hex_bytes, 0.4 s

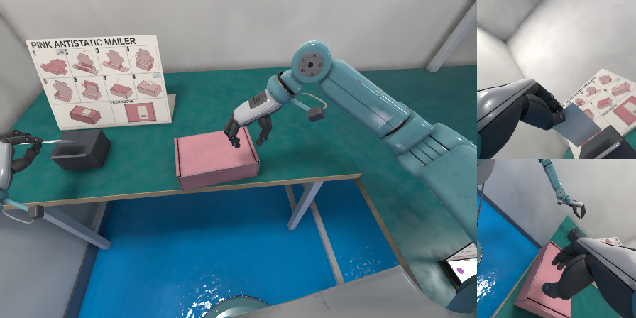R 25 373 351, -2 100 3, -100 -2 -7, 40, tips 15 20 124, 21 74 125, 4 74 125. L -503 371 342, -9 47 88, 5 88 -46, 0, tips 15 -42 123, 21 -52 125, 5 -53 125. Base. Head -14 52. Camera 546, 0 78 62, 100 0 0

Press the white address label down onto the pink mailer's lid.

5AD7A98B580080080096F800800800800800800800800800AA57DF7668017937C8FFF800800800800800800800800800800800800800800
